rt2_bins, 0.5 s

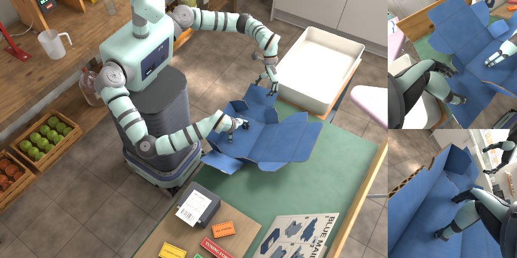R 563 -20 13, 21 -1 -98, 13 99 2, 81, tips 14 -8 102, 18 84 106, 4 90 105. L 558 177 115, -29 -36 -89, -96 15 26, 57, tips 13 -4 104, 18 -74 106, 4 -74 105. Base. Camera 927 -723 1175, -38 43 -82, 81 59 -6

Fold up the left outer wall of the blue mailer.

0 128 128 128 128 128 128 42 128 128 128 127 128 128 128 128 128 160 124 117 97 154 182 75 128 128 128 128 128 128 128 128 128 128 128 128
